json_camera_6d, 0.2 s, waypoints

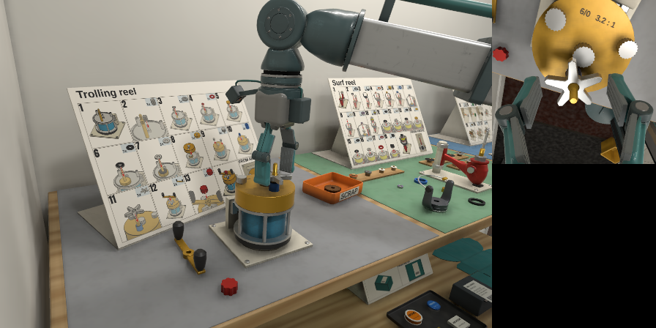R 49 13 558, -3 95 32, 59 -24 77, 67. Base. Camera 336, 3 -95 -32
{"arm": {"position": [0.049, 0.013, 0.558], "rotation": [-0.804, -0.215, 0.554, 0.593, -0.240, 0.768], "gripper": 0.067}, "base": [0.000, 0.000, 0.000]}

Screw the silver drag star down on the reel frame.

{"arm": {"position": [0.049, 0.013, 0.558], "rotation": [-0.805, -0.215, 0.553, 0.593, -0.240, 0.769], "gripper": 0.048}, "base": [0.000, 0.000, 0.000]}
